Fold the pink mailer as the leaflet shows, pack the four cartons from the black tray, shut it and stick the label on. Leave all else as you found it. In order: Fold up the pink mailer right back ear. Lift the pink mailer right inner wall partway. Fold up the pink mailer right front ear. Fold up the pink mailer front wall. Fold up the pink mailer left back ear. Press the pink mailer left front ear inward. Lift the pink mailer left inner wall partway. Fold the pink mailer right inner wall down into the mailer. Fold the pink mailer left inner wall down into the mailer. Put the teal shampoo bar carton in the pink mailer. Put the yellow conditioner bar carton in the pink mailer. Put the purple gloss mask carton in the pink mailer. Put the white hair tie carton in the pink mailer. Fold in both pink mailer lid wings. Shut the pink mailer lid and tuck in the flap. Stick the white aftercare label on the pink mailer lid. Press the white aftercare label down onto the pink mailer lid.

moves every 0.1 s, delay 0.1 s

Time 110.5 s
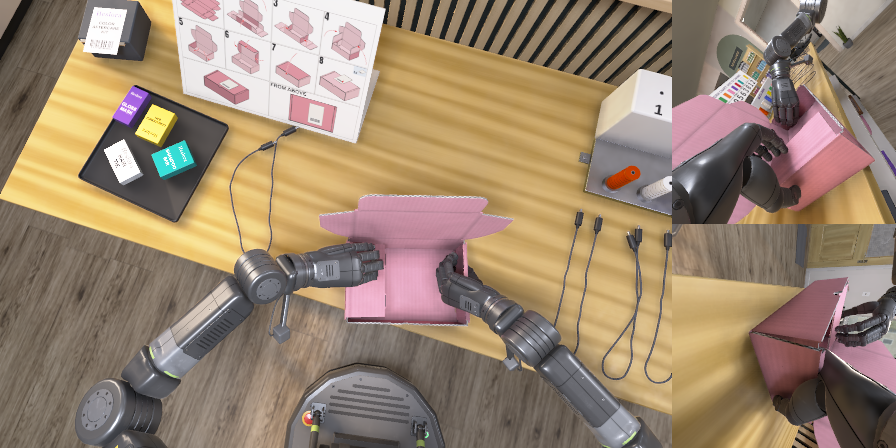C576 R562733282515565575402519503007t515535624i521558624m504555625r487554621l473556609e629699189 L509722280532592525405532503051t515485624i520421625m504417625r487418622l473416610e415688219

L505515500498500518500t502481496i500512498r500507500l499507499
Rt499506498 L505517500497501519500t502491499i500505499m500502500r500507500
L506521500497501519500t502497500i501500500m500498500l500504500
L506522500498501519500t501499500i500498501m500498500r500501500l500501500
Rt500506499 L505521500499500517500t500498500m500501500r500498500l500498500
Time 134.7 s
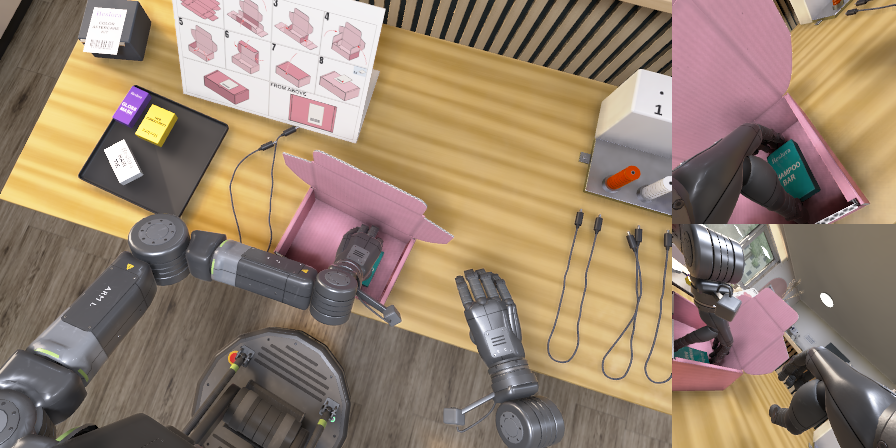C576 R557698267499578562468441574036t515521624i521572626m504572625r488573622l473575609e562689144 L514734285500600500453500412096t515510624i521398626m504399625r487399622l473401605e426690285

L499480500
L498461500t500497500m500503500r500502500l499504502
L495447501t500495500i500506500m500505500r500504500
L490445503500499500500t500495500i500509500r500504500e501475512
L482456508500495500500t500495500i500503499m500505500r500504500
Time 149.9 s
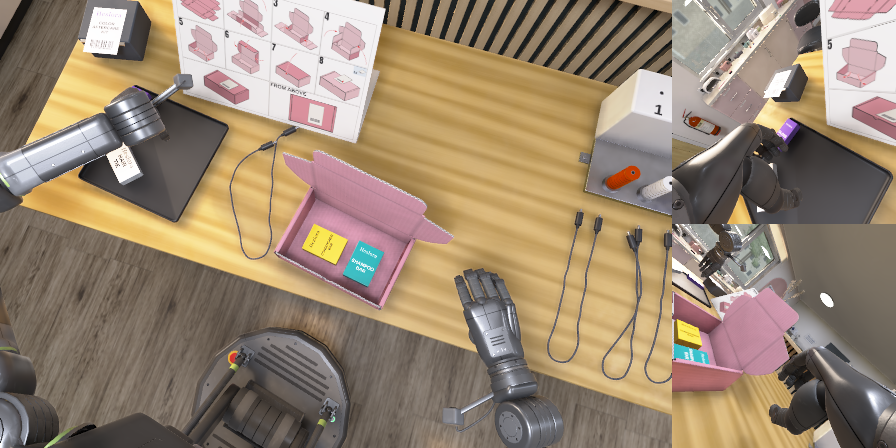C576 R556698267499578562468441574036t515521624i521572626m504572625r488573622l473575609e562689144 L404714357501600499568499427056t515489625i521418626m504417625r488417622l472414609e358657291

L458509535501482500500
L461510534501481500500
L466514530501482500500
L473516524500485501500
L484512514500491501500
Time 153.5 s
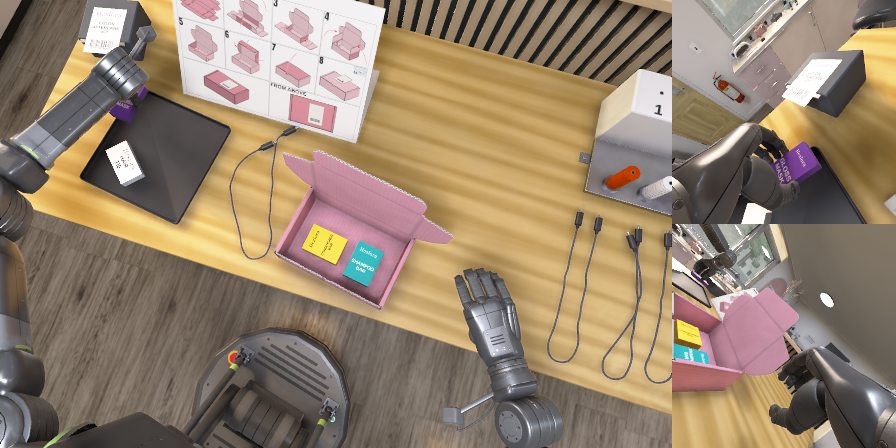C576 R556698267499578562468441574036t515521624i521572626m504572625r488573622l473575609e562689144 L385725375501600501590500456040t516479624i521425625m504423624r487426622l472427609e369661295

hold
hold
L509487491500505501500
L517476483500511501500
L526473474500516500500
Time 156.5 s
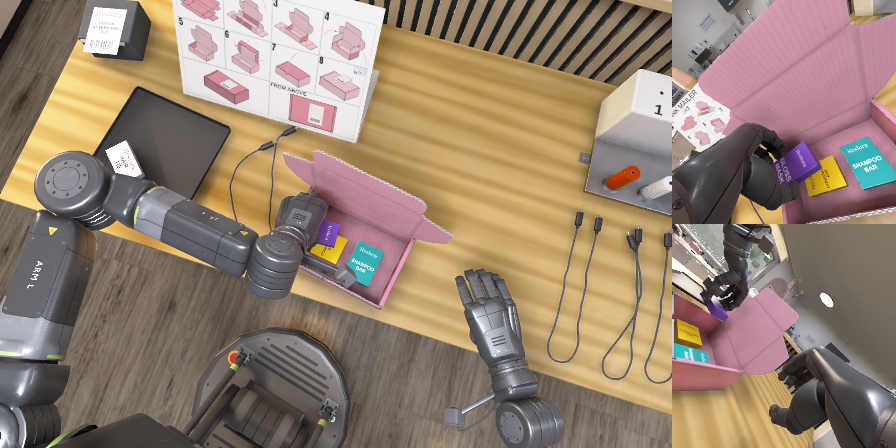C576 R557698267499578562468441574036t515521624i521572626m504572625r488573622l473575609e562689144 L491706296500600500468500405040t516479624i521426626m504423624r487426621l472427609e409657300

L537508481500511499500
L539512482
L535521484e536511488
L527528489e528513488
L515533495e516517491
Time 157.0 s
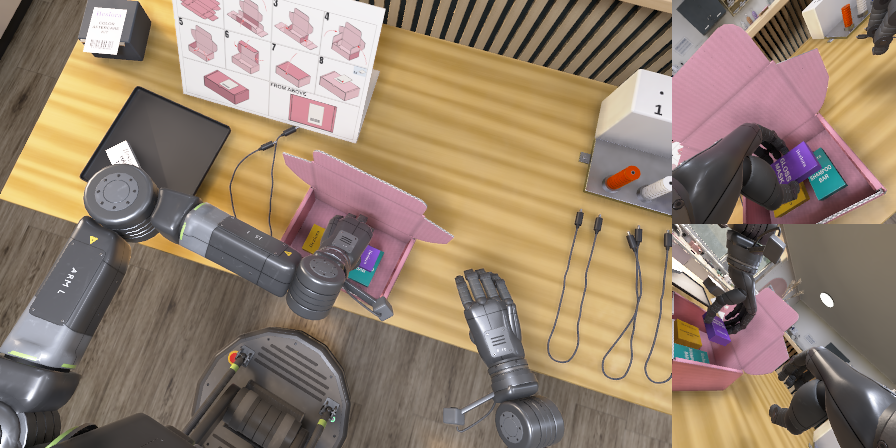C576 R557699267499578562468441574036t515521624i521572626m504572625r488573622l473575609e562689144 L510711286500600500454500411040t516479624i521426626m504423624r487426621l472427609e425661296

L506534498e507519493
L500529500e502516496
L499519500
L499509499
hold
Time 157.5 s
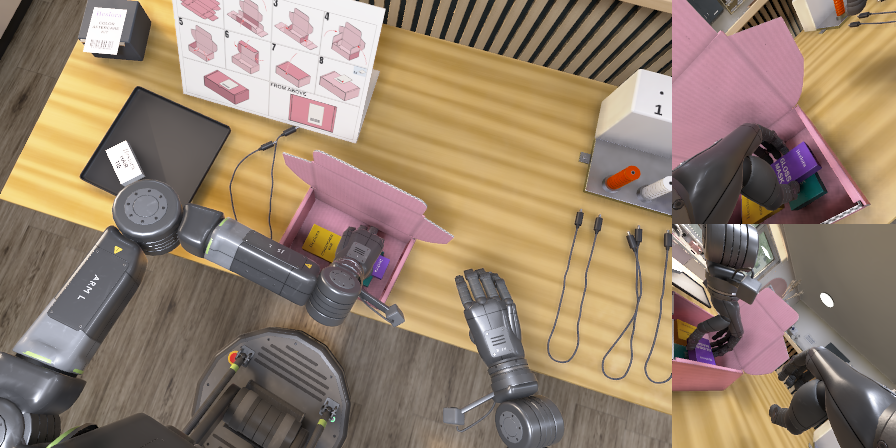C576 R557699267499578562468441574036t515521624i521572626m504572625r488573622l473575609e562689144 L514726285500600500454500411040t516479624i521426626m504423624r487426621l472427609e429668293

hold
L498499500
hold
Lt499490498r501502500
hold
L498498501
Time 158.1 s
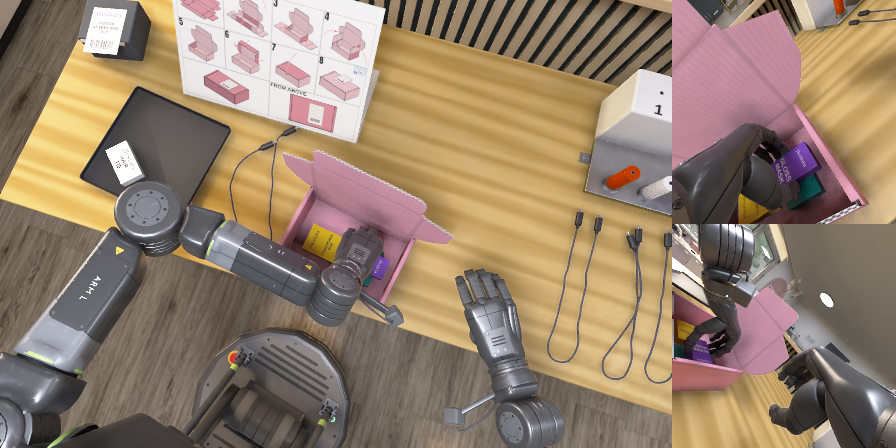C576 R557698267499578562468441574036t515521624i521572626m504572625r488573622l473575609e562689144 L514727285501600500454500411040t515479624i521426626m504423624r487426622l472427609e429669293

hold
hold
hold
Lt500492499i500506499r500502500
Lt500497500i500502500r500501500
Lt500501500i500499500m500499500r500499500l500499500
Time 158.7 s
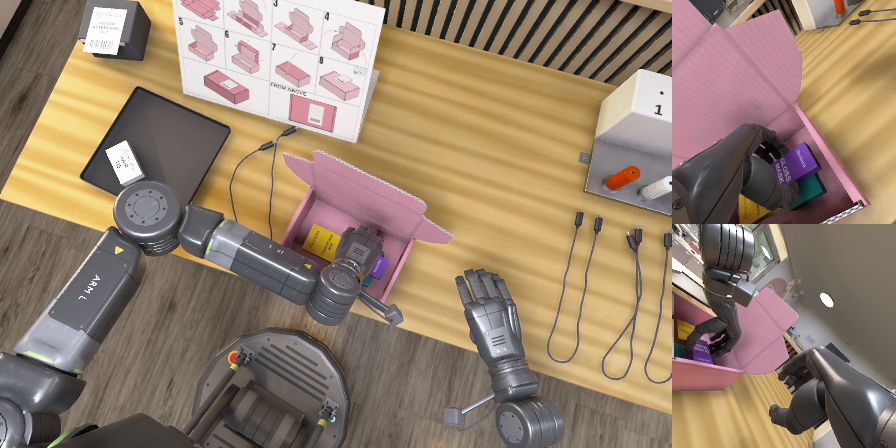C576 R557698267499578562468441574036t515521624i521572626m504572625r488573622l473575609e562689144 L514727285501600500454500411040t515479624i521426626m504423624r488426622l472427609e429668293

Lt500501500i500498500m500498500l500498500
Lt500502500i500498500m500497500r500498500l500497500
Lt500502500i500498500m500497500r500497500l500497500
Lt500506500i500494500m500494500r500493500l500493500
Lt500507500i500493500r500493500l501492500
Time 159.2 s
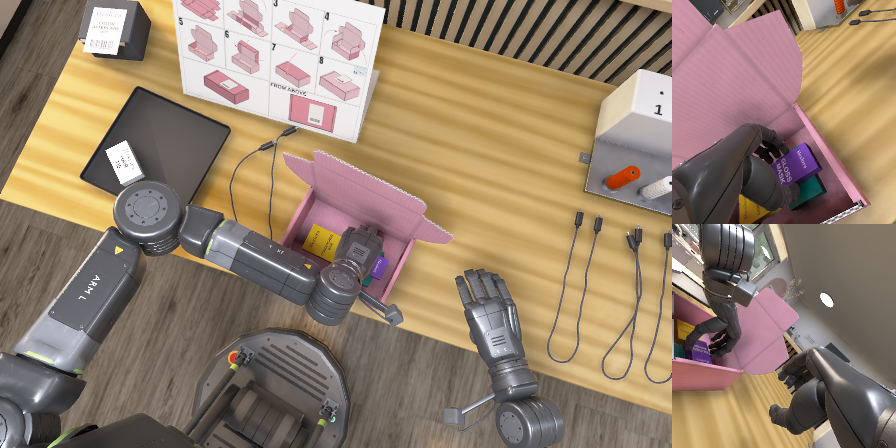C576 R557698267499578562468441574036t515521624i521572626m504572625r488573622l473575609e562689144 L514727285501600500454500411046t515482624i521423626m504420624r488423622l472424609e429668293

Li500495500m500497501
Lm500500501l500496500
L498496500l500498500
L498480500m500501500
L497462501t500503500i500498500m500498500r500497500l500497500
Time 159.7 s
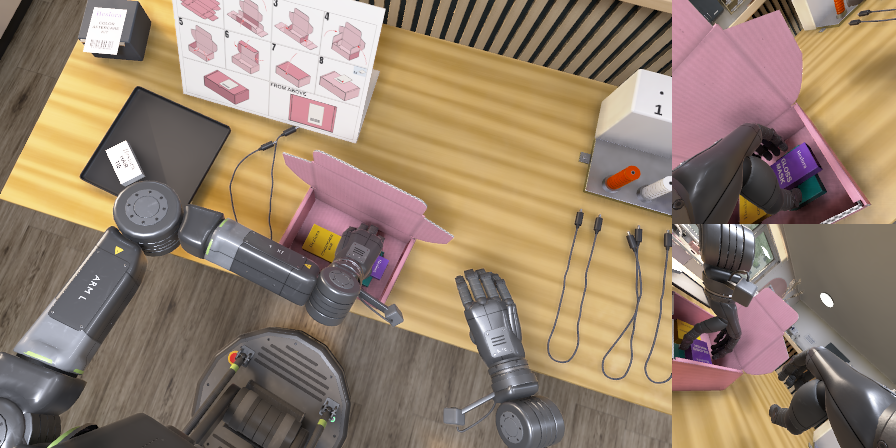C576 R557698267499578562468441574036t515521624i521572626m504572625r488573622l473575609e562689144 L514727285501600500454500411058t515489624i521417626m504416625r488417622l472415609e429668293

L489452504500501500500t500504500i500497500m500497500l501499500e490474509
L477455508500502500500l500498500e478474512
L461468515500506500500m500499500e457480516
L450482519500510500500e443489515
L443494522499511501500e433494512
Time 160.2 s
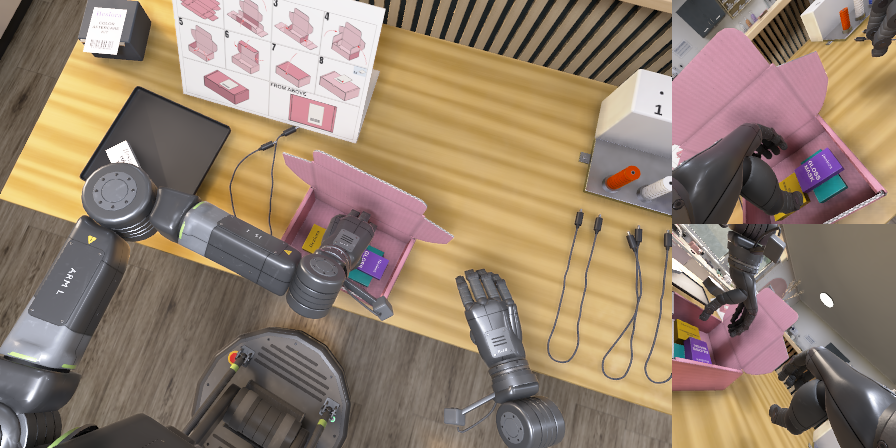C576 R557698267499578562468441574036t515521624i521572626m504572625r488573622l473575609e562689144 L507708289501600500451501413064t515493624i521414626m504414625r488414622l472411609e420658298

L443497523500509500500e432496506
L444499523500508500500e433497500
L443500522500507500500e430496495
L443501522499507500500e431495489
L442502523500506500500
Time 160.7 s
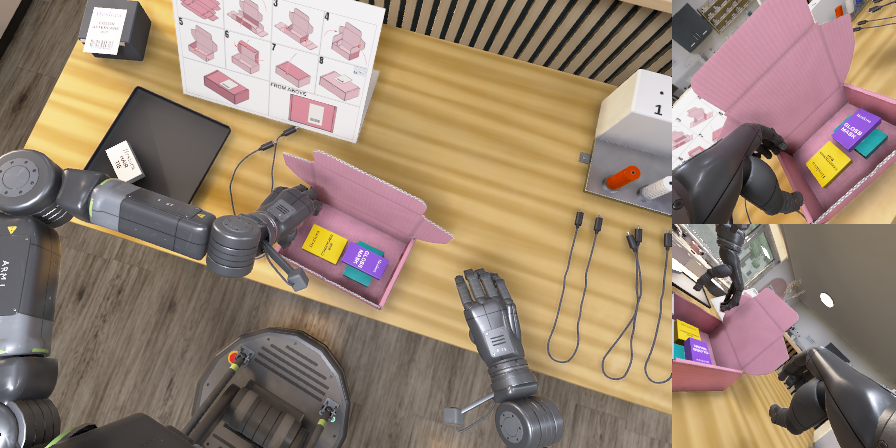C576 R557698267499578562468441574036t515521624i521572626m504572625r488573622l473575609e562689144 L480707300501600500438501421064t515493624i521414626m504414625r488414622l472411609e387656301

L443503523500506500500
L443503522500506500500
L444503522500506500500
L444504523500505500500
L444504523500505501500
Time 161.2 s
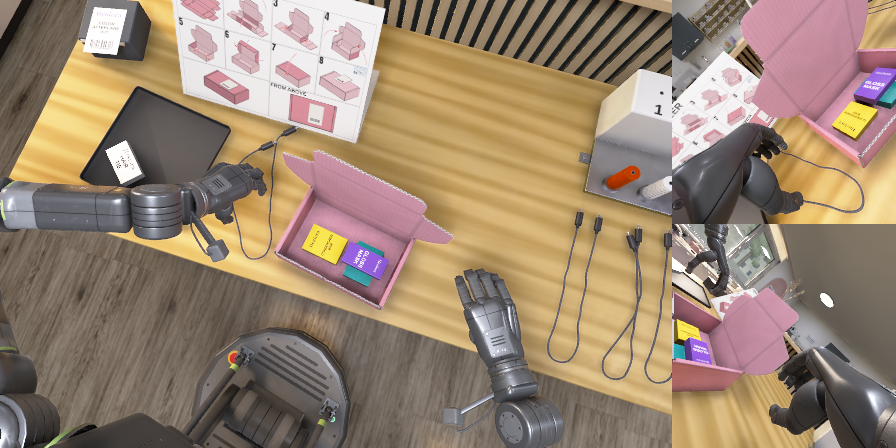C576 R556698267499578562468441574036t515521624i521572626m504572625r488573622l473575609e562689144 L453709311501600500430501428064t515493624i521414626m504414625r488414622l472411609e356654290

L443504523500505501500
L444505523500506500500
L444506523500506500500
L444506523500506500500
L445506523500505500500
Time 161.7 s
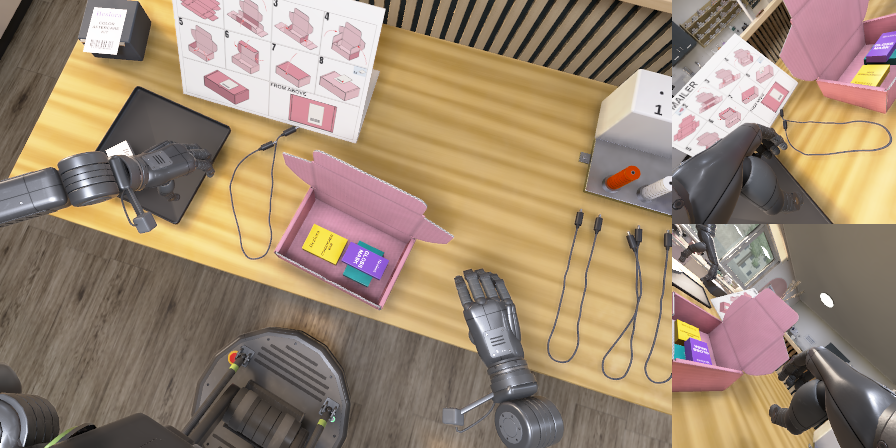C576 R556698267499578562468441574036t515521624i521572626m504572625r488573622l473575609e562689144 L429711322501600500425500434064t515493624i521414626m504414625r488414622l472411609e337652275

L444507523500506500500
L445508523500507500500
L445509522500507501500
L447511522500508501500
L449517521500509501500
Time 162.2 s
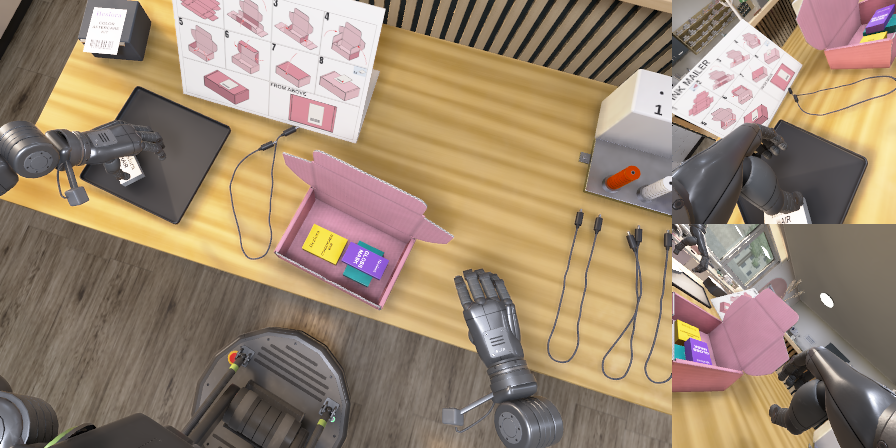C576 R556698267499578562468441574036t515521624i521572626m504572625r488573622l473575609e562689144 L402715333501600499419500442064t515493624i521414626m504414625r488414622l472411609e329650265

L455521518501509500500
L471516512501506500500
L488507505
hold
hold
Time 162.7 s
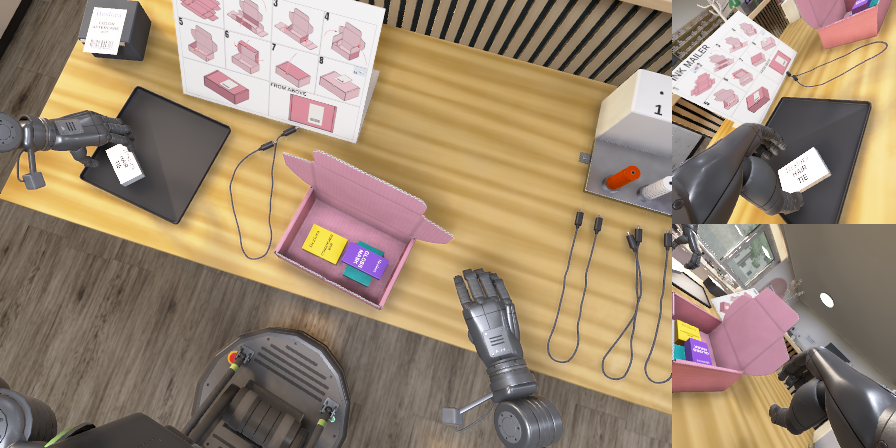C576 R556698267499578562468441574036t515521624i521572626m504572625r488573622l473575609e562689144 L381722342501600500412501452064t515493624i521414626m504414625r488414622l472411609e330650266

hold
hold
hold
L502499499
L503499499
hold
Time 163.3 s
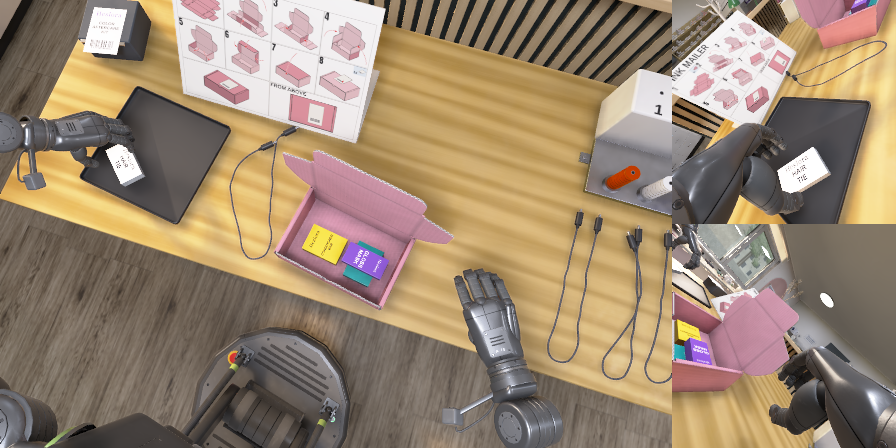C576 R556698267499578562468441574036t515521624i521572626m504572625r488573622l473575609e562689144 L382722342501600500412500452064t515493624i521414626m504414625r488414622l472411609e329650266

hold
hold
L501510500r500499500l500499500
L501520500
L501525500
